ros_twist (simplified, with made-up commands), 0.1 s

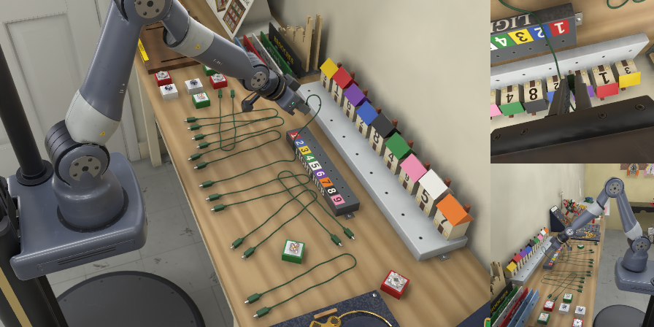R 624 85 972, 69 10 -72, -15 99 0, 11. Base. Camera 117 -913 1848, 24 68 -70, 94 -33 0

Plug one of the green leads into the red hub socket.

twist: {linear: {x: 0.000, y: 0.000, z: 0.000}, angular: {x: 0.00, y: 0.00, z: 0.00}}
gripper: {position: 0.001}
cmd_vel: {linear: {x: 0.000, y: 0.000}, angular: {z: 0.00}}
